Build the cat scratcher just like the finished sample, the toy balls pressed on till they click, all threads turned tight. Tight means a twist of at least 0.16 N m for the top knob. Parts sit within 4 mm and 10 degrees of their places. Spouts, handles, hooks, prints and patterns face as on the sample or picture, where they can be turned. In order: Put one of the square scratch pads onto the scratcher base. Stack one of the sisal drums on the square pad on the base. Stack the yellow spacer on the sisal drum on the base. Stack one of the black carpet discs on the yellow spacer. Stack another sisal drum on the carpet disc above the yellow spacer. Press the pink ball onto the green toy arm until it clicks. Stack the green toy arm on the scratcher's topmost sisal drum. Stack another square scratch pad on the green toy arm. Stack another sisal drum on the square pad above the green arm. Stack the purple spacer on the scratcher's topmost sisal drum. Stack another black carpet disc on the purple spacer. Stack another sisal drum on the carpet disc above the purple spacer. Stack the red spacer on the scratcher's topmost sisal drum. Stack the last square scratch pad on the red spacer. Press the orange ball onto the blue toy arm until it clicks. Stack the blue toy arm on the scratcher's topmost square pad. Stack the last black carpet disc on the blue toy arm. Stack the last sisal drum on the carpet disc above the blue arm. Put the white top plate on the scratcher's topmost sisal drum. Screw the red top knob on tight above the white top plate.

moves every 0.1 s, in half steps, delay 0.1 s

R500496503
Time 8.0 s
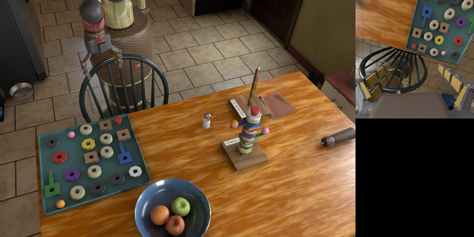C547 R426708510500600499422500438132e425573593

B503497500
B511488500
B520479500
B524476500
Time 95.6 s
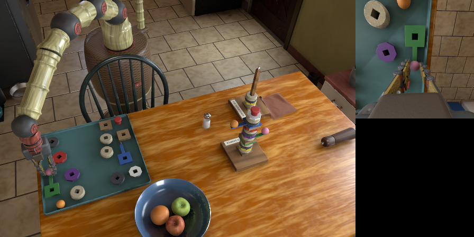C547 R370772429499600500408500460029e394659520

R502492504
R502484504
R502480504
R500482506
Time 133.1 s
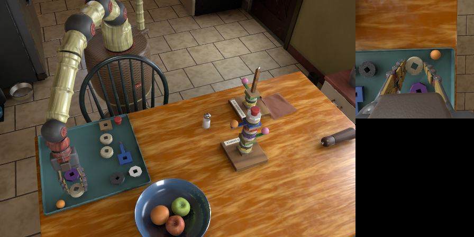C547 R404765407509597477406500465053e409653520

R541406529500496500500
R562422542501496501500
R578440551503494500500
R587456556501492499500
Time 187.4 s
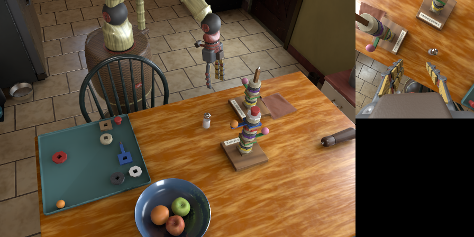C547 R545731524515598490437502423070e466607586

R400514458499498501500
R399512460499498501500
R399514460499498501500
R400514458
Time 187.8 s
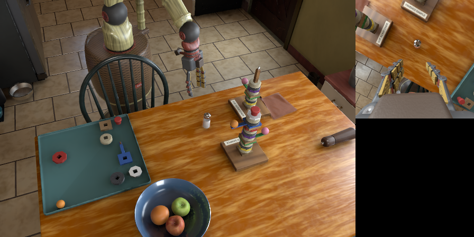C547 R523734514515598490438501422070e456604584

R400514458499498501500
R399514460
R400512458499498501500
R400512458
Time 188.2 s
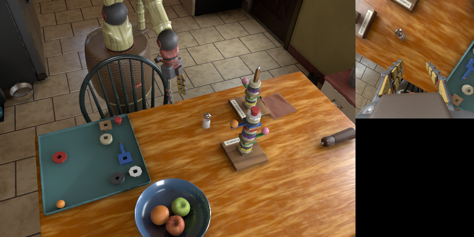C547 R499738504515598490439501420070e446604580

R402514460501498501500
R402514460
R400514458499498501500
R400514458
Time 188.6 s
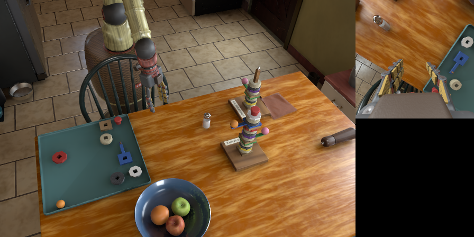C547 R480742496515598491440502420070e440605577

R402514460
R402514460499498501500
R402514460
R402514460499498501500
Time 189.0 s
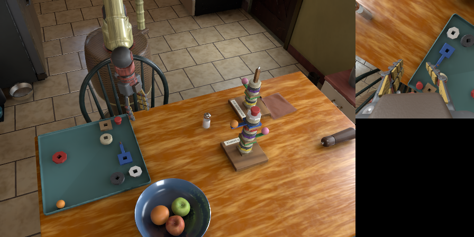C547 R455746486515598491442502419070e431608569

R402512460
R402512460
R404514460499498501500
R404514460
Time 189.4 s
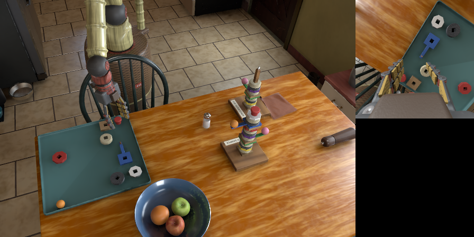C547 R436749478516598491443502418070e424611564

R403514461497498503500
R403512461
R403512461499498501500
R403512458
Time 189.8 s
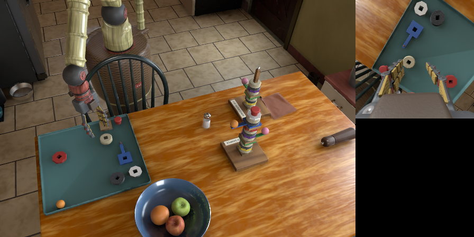C547 R412753467515598491444501417070e412618554

R402514460499498501500
R403514461
R404516460
R407522462
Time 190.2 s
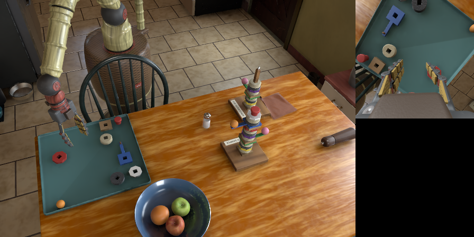C547 R390757458516598491445501416070e402626546

R415528466
R425528470
R448522480
R470512489
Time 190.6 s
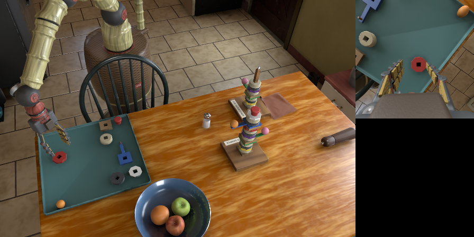C547 R374764451516598491445501416070e393636539

R487502496
R499498501499498501500
hold
hold
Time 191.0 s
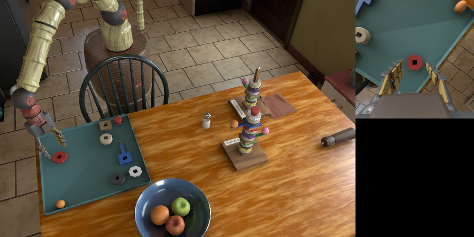C547 R373765450515598491446500416070e392637539

hold
hold
R502496504
R504496504
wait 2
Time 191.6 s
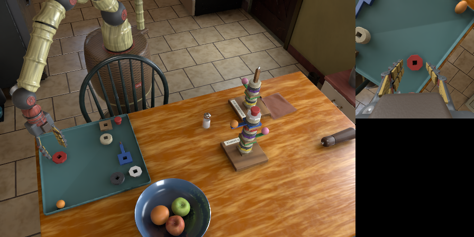C547 R373765451515598491446500416070e392637539

hold
R500508503
R499520501
R500532503
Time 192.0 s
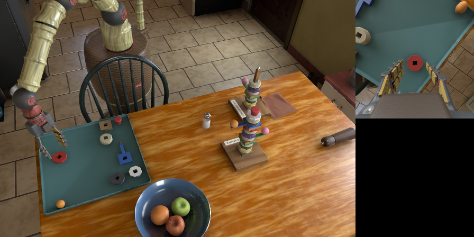C547 R373765450515598491446500416070e392637538

R500536500499500501460
R501534501499500501460
R500522503499500499460
R500510503
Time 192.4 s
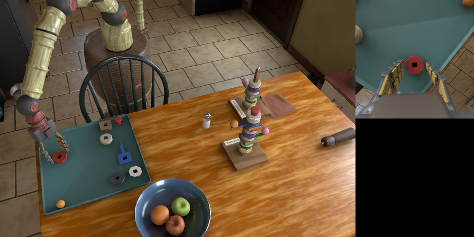C547 R373774450514599491446500416070e391642536

hold
R500496503499500501460
R501496501499500501460
R501498501500500500490
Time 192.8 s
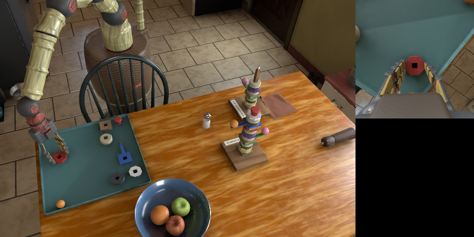C547 R373775450515598490446500416058e391642536

R500498503500500500490
R500498503500500500490
hold
hold
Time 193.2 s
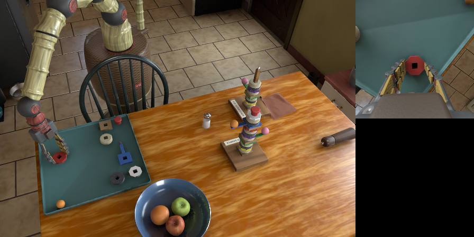C547 R373775450515598491446500416057e391643535

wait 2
R500484503
R500468503
R503440503
R509418505500502500500
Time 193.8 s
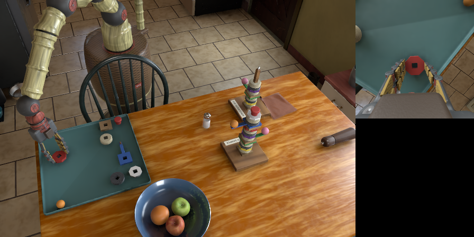C547 R373773450515598490446500416057e391641536

R525404511
R543406518500504500500
R566422525503506500500
R584442532503506500500
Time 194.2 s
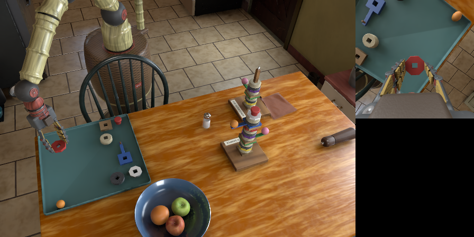C547 R380752453514598489444499417057e399626546

R594460536501508499500
R598466537500510497500
R598468537501508499500
R598470537501508499500
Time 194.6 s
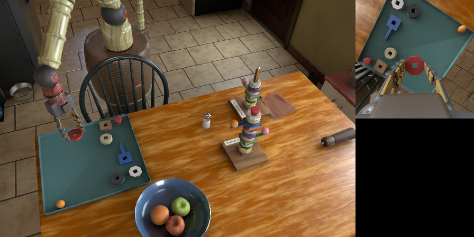C547 R401744460514598489438499421057e410616555

R600470536501508499500
R600468536500510500500
R598468537500510500500
R598470537501508499500
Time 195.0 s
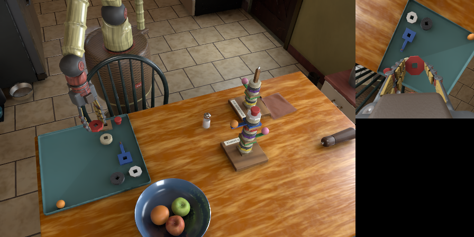C547 R423738468512599488433499426057e420609564

R598470537500508497500
R598470537500508497500
R598470537501508499500
R597468536501510499500
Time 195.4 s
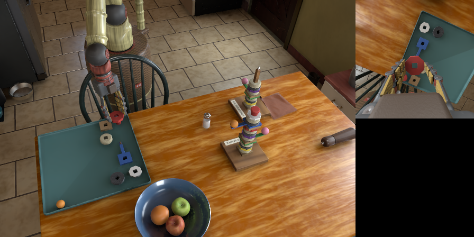C547 R442733475512598487429499430057e426605570

R598468537501510499500
R598470537501508499500
R600470536501508499500
R600470536500508497500
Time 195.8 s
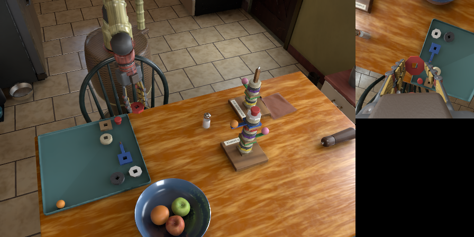C547 R463727482511598487424500435057e433602577

R597468536499508499500
R597468536500508500500
R597468536501510499500
R598470535501510499500
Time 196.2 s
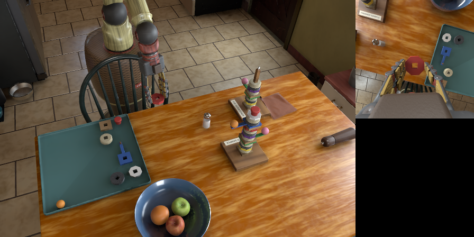C547 R485721490510598485420499440057e440600582

R597470536500508497500
R597470536500508497500
R597470536501508499500
R597470533501508499500
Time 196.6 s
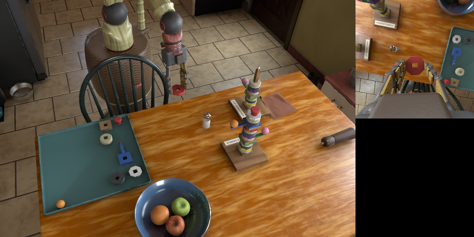C547 R507715498510598485416500446057e446599585

R597470533501510499500
R595470535499510499500
R595470535499508499500
R595470537500508497500
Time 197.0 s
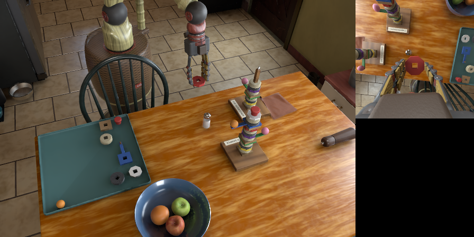C547 R529709505508598484412499453057e455601586

R595470535500508497500
R595472535501510499500
R597474533501510499500
R598476535500508497500
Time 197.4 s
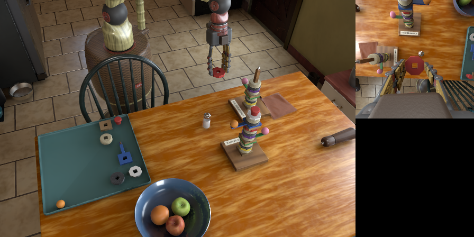C547 R554702514507598484408500460057e469605585

R598480535500506497500
R597482536499506499500
R597486536499506499500
R597490536500506497500
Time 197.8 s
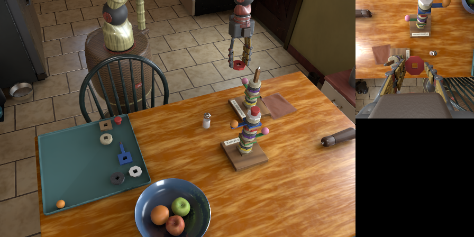C547 R573699521506598483407500464057e479610585

R591494533
R579494528
R556494521
R532496512
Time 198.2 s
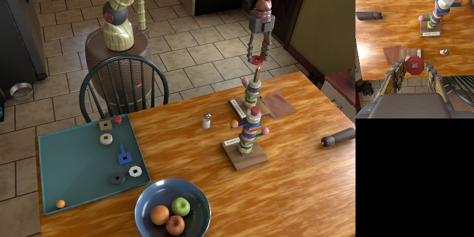C547 R595698529506598483406500467057e496622585

R512494505
R499496501
hold
hold
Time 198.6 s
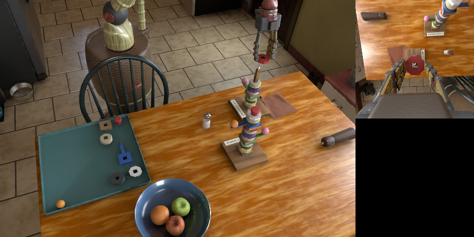C547 R599698530507598483406501467057e497623585

hold
hold
R494496500
R493496499
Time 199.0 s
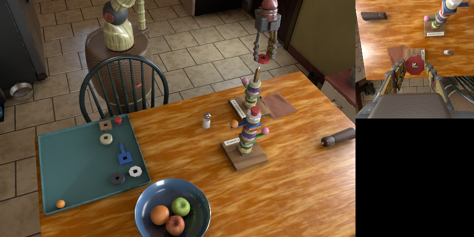C547 R599698530507598483406501467057e497623585

hold
hold
hold
R494508503
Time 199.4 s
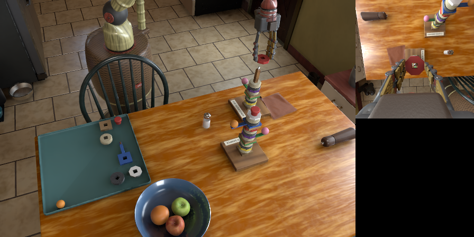C547 R598698529507598483406501467057e497623585

R493520507
R491534510500500497500
R492542512501500496500
R493544507
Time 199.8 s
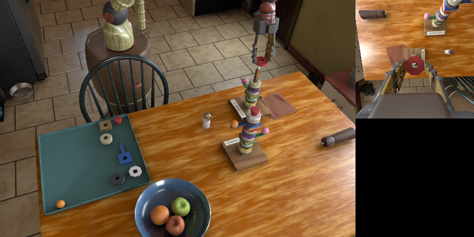C547 R598703531507598483406501467057e496622585

R496538502
R497532500
R496526502
R496530502
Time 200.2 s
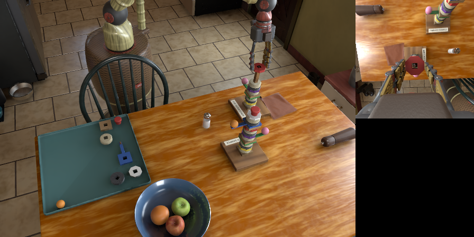C547 R597713531508598484406502467057e496624585

R496544502
R497560500
R497566500
R497550500
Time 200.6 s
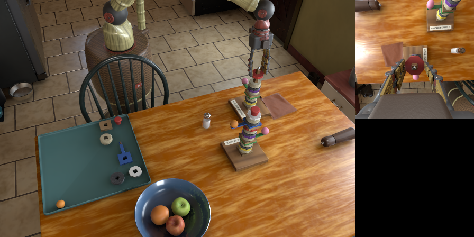C547 R597723532508598484406502467057e498626584

R496528502499500499515
R494508500
hold
hold
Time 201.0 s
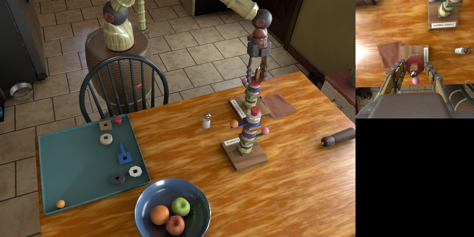C547 R597731532508598483406502467057e499629584

hold
hold
hold
hold
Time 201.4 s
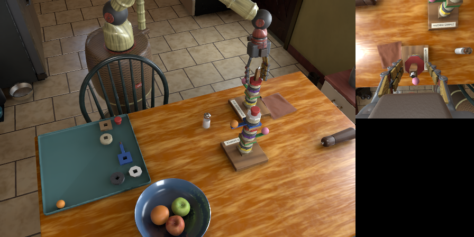C547 R597731531508598483406502467072e499629584

hold
hold
R493488510
R490478523
R482462543
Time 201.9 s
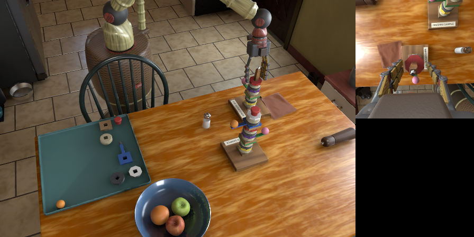C547 R596729534509598483406502467072e498627585

R472452555500500500489
R444458547
R421476525
R405498498503500500500
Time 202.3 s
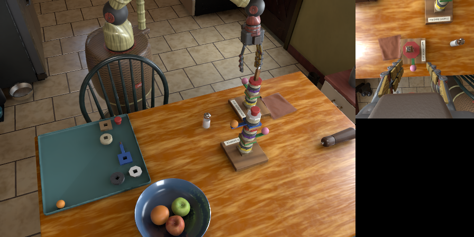C547 R586722543509598482406503467072e488616592

R398516478
R397522471503500503500
R398522473504500504500
R397520474
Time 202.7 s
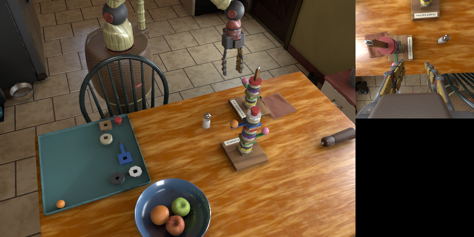C547 R567726538509598484406503466061e478610592

R397520474503502503500
R395520473503502503500
R395522473504502504500
R398520473
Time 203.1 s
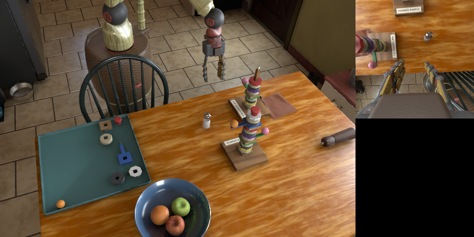C547 R544731532507599487406503467061e467606590

R398520473503500503500
R397520474503500503500
R397522474503500503500
R398522473503500503500
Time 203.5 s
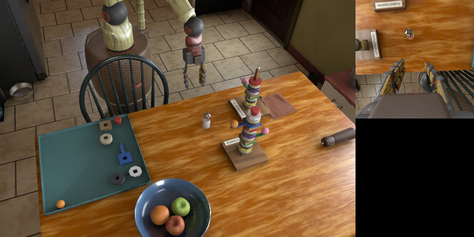C547 R522737526506599490405503467061e457603589

R397520471502502504500
R397520471502502504500
R397522474504502504500
R398520473
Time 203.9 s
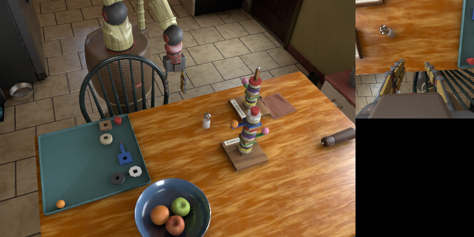C547 R500742520505600492405502468061e449603587

R398522473503500503500
R398522473503500503500
R398522473
R398522473502500504500
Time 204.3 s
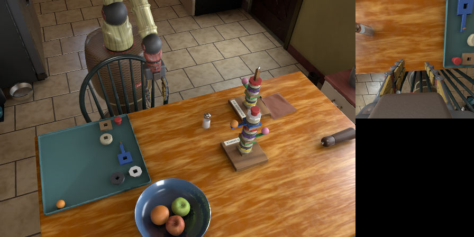C547 R475748513504600495405502468061e440603582

R398520473502502504500
R398522473503502503500
R398522473503500503500
R398522473503500506500
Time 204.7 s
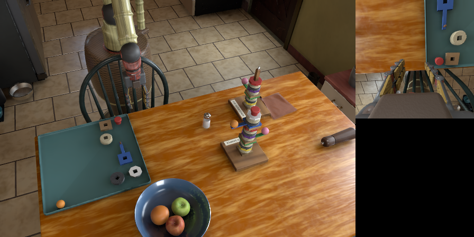C547 R456753508503600497405502469061e435605577

R399522471
R401526473502500504500
R402528474
R411530476500502503500
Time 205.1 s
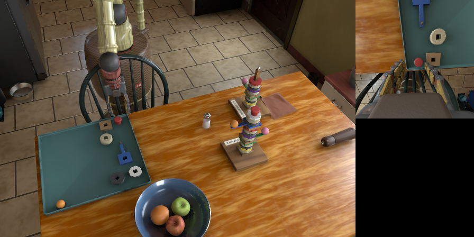C547 R431760501501600500405501469061e425609568

R424532480
R445524483
R467514492
R487502496
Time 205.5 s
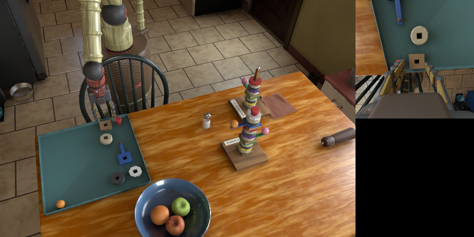C547 R418765497501600500405501470061e420613562

R497498500
Re503512500
hold
hold
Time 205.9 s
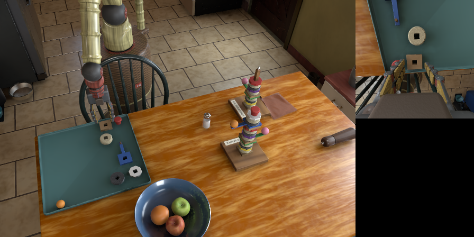C547 R418766497500600500405500470061e420614562

R500496503500500500500
hold
R500502503
R499508501
R497516503
R497524503
